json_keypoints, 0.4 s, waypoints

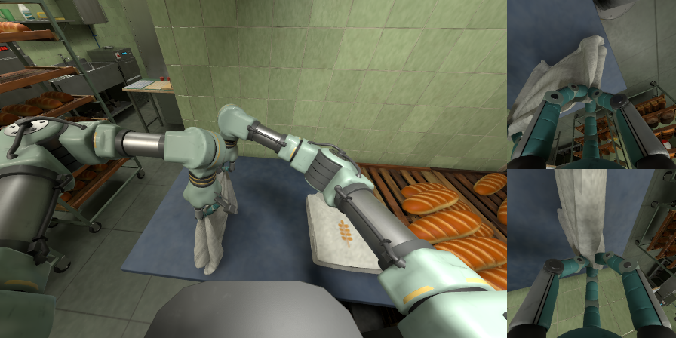R 596 126 310, 24 28 -93, 54 75 37, 4, tips 0 -10 146, 11 6 147, -6 4 148. L 392 148 309, 2 18 -98, -99 11 0, 4, tips 0 1 147, 11 -9 147, -12 -9 146. Base. Head 0 42. Camera 111 3 742, 74 0 -67, 0 -100 0
{"right": {"points": [567.3, 92.4, 421.5, 589.1, 117.3, 305.5, 602.3, 135.6, 314.5], "thumb": [0.0, -10.2, 146.0], "index": [11.2, 6.0, 146.6], "middle": [-6.0, 4.5, 147.9]}, "left": {"points": [390.6, 126.8, 427.6, 380.4, 149.2, 309.5, 404.4, 146.7, 309.4], "thumb": [0.0, 1.3, 146.9], "index": [10.9, -8.7, 146.8], "middle": [-11.7, -9.1, 146.1]}, "base": [0.0, 0.0, 0.000], "head": [0.000, 0.735]}

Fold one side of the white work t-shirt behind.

{"right": {"points": [565.7, 63.6, 399.5, 576.0, 74.5, 276.6, 609.2, 121.0, 298.8], "thumb": [0.0, 20.0, 124.1], "index": [-24.9, -14.1, 113.5], "middle": [33.0, -18.9, 108.3]}, "left": {"points": [388.0, 98.8, 406.5, 359.0, 121.8, 288.2, 420.2, 115.8, 288.1], "thumb": [0.0, -30.1, 122.1], "index": [-25.9, 14.6, 112.3], "middle": [23.0, 13.0, 114.2]}, "base": [0.0, -0.3, 0.000]}
